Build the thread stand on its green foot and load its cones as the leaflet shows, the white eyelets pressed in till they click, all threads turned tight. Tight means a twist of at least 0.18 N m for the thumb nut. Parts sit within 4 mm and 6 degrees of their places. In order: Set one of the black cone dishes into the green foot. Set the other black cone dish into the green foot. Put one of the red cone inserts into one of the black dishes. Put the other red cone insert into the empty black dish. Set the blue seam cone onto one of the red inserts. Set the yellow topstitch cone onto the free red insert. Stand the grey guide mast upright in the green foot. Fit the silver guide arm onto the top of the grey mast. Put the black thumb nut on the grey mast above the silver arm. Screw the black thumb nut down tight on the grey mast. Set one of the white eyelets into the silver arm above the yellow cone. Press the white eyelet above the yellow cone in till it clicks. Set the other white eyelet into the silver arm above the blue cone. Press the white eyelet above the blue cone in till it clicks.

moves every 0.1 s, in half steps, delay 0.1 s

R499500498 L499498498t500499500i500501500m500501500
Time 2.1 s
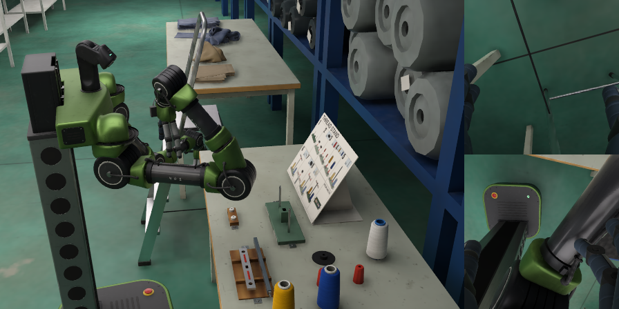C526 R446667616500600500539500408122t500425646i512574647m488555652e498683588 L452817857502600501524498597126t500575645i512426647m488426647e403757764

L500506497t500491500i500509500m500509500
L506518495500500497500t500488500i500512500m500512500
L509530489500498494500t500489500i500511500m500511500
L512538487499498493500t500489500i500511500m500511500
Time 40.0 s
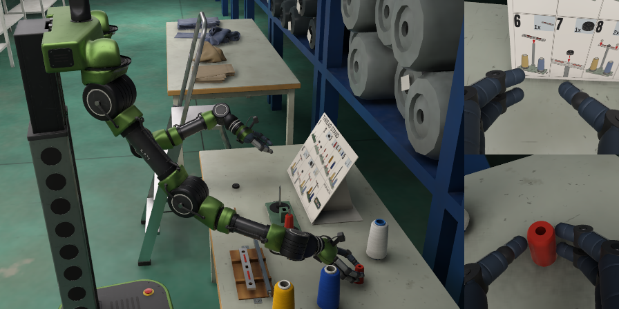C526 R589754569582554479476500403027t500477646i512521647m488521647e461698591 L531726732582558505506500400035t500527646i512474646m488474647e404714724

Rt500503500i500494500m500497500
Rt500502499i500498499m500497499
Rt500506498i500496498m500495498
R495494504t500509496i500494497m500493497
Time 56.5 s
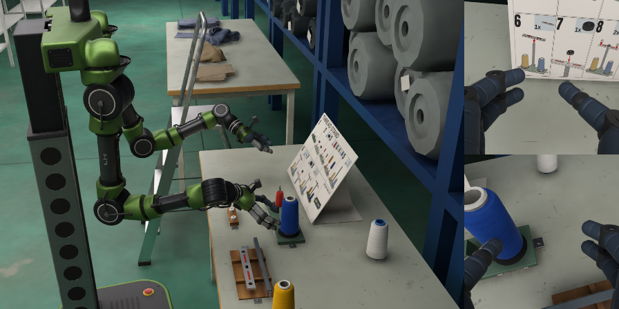C526 R528731609582556493492500400085t500449645i512551647m488551647e398718611 L531726732582557505506500400035t500527646i512474646m488474647e404714724

R473500369498526501500
R476496369500528500500t500499500
R476494369500528500500
R479494370500528500500
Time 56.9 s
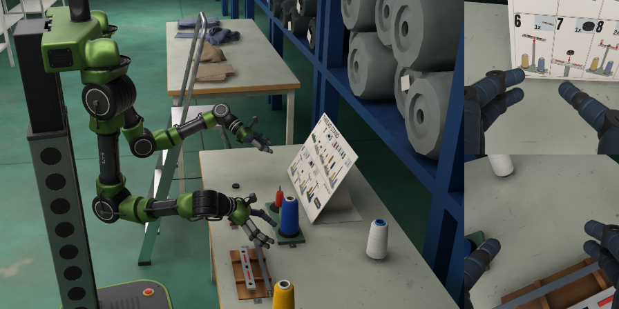C526 R523731586580557481477500403088t500447645i512552647m488552647e397718614 L531726732582557505506500400035t500527646i512474646m488474647e404714724

R480492368500526503500
R482490367500526503500
R483490368500526500500
R486490369500528500500
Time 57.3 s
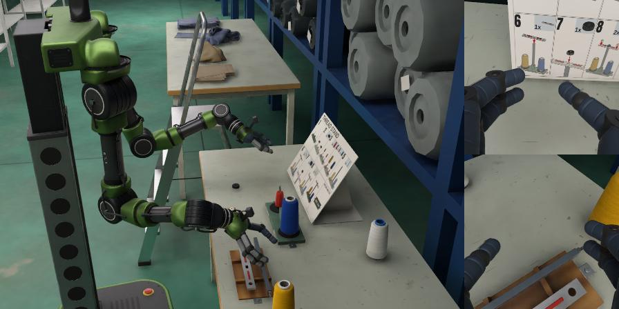C526 R520730562576557469462500408088t500447645i512552647m488552647e402718613 L531726732582557505506500400035t500527646i512474646m488474647e404714724

R489492372500528500500
R495498382498526501500
R501504401498522501500
R501504438
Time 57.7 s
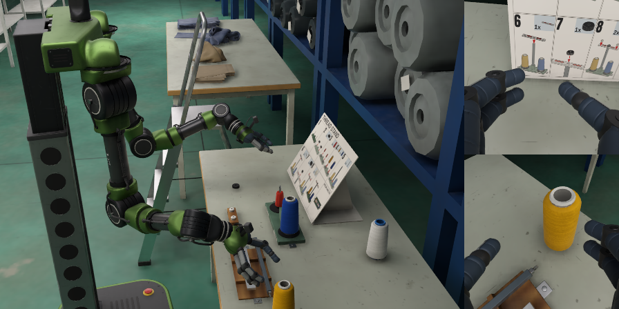C526 R518729539570557457448500415089t500447645i512552647m488553647e409718607 L531726732582557505506500400035t500527646i512474646m488474647e404714724

R499502472500508500500
hold
hold
hold
